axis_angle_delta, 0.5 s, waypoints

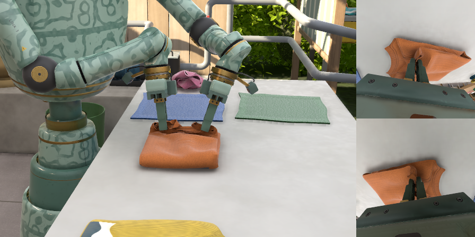R 382 63 843, 24 -7 -97, -62 76 -21, 7. L 468 133 845, -7 -38 -92, 69 -68 24, 6. Base. Camera 1259 -718 1269, -68 65 -33, 69 72 0

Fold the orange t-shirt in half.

right position: -0.3 0.4 -0.4; rotation: -0.61 -0.78 -0.13 0.7; gripper: 0.5
left position: -0.3 0.4 -0.4; rotation: -0.69 -0.70 0.18 1.5; gripper: 0.4
